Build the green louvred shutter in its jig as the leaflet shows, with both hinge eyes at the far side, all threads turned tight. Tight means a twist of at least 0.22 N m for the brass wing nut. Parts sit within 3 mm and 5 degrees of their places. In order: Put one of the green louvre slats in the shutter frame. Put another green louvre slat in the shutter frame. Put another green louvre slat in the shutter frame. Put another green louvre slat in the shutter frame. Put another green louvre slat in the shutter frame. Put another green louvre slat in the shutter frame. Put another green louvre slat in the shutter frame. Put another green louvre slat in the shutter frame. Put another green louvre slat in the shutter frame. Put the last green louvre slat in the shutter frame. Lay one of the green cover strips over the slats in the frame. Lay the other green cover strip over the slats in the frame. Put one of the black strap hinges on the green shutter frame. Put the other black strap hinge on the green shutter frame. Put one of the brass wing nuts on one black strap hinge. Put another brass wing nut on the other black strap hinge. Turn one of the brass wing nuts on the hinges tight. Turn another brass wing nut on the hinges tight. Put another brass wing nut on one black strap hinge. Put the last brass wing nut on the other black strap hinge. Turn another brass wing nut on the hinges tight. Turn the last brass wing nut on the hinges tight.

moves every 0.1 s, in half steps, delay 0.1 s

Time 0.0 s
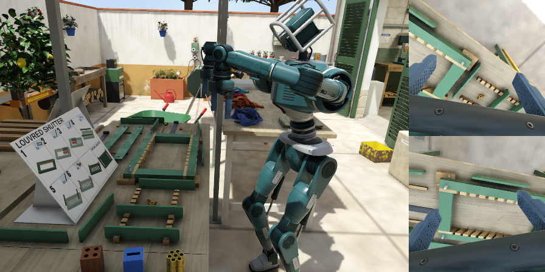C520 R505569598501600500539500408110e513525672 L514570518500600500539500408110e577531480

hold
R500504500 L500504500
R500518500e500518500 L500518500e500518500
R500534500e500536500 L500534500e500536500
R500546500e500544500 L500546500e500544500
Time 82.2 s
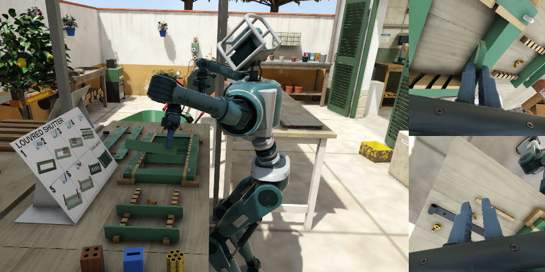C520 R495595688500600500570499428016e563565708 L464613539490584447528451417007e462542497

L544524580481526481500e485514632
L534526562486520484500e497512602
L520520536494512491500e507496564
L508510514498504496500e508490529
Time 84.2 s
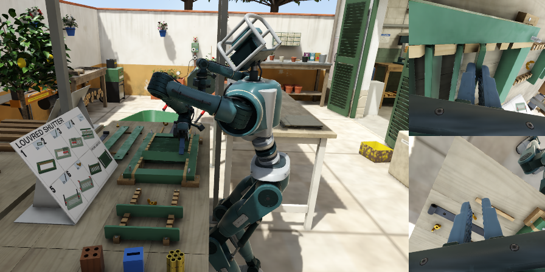C520 R495595688500600499570499428016e563565708 L475628551497576435500435424007e458546526

L499520483
L498512489
L499506494
hold
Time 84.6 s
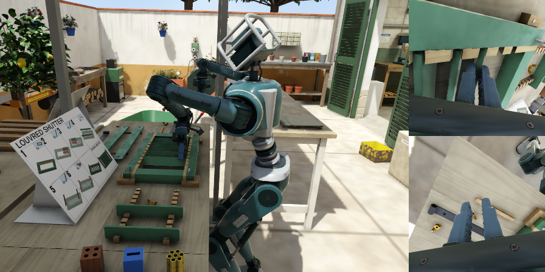C520 R495595688500600499570499428016e563565708 L475632548498576435500435424007e457548523

hold
L500500500500500500510
L500500500500500500509
hold
hold
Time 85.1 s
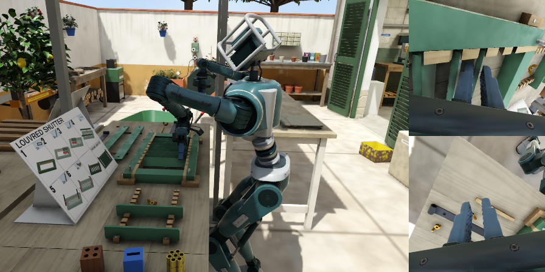C520 R495595688500600500570499428016e563565708 L475632548498576435499435424016e456548523

hold
L499498502
L500496504
L500492507
L500486512
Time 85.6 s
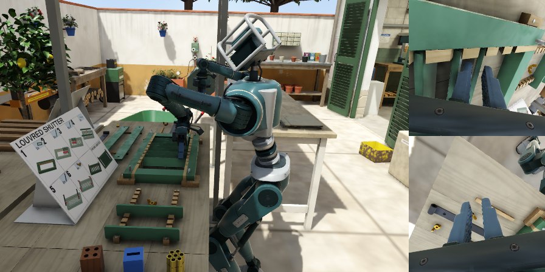C520 R495595688500600500570499428016e563565708 L475631548498576435500435424016e457548523

L499474516501498503500
L496466514501492506500
L492464495506482513500
L483466470508468524500e515460446
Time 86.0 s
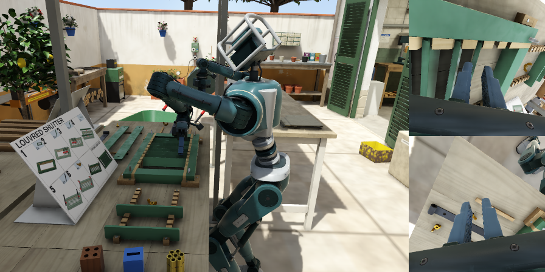C520 R495595688500600499570499428016e563565708 L474626551498576436503436424016e458545524

L477474443514454535500e523458415
L473482423515444540510
L470490412516438541500
L469494411516436541500e543508366
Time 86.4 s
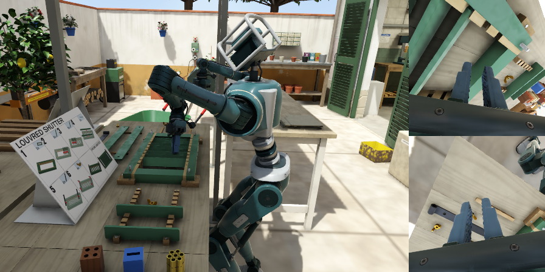C520 R495595688500600499570499428016e563565708 L468620537499583444549452428022e462537506

L469496414516436538500e551530364
L470496412515434536500e561554363
L470496412516434534500e573562374
L469498411515432533500e581566391
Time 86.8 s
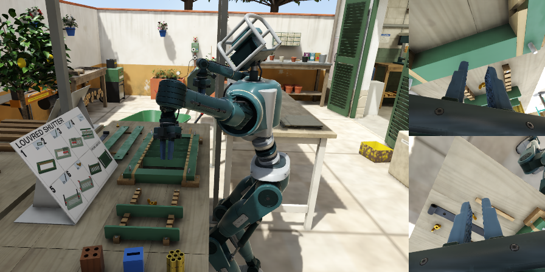C520 R495595688500600499570499428016e563565708 L461619518500590456589480459026e473543475

L469498411514430530500e585574407
L468498413516430527500e585574426
L468498413516430524500e580572442
L469498411514430523500
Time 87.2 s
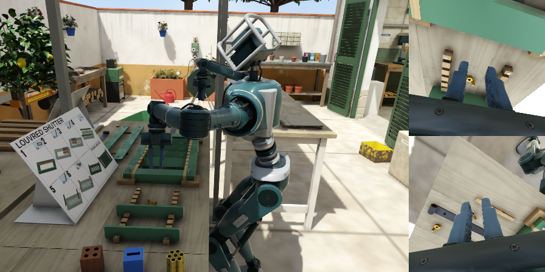C520 R495595688500600499570499428016e563565708 L455618501500594467600502504026e492559454

L469500411513428520500
L468498413515426517500
L469498414516428515500
L469500414515426514500e532530494
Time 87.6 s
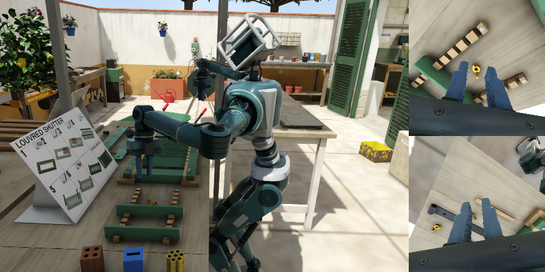C520 R495595688500600499570499428016e563564708 L447618479500598481577512563026e507571446

L468500413514426511500
L467498415515426507500
L471500420514432504500
L475500432511442505500
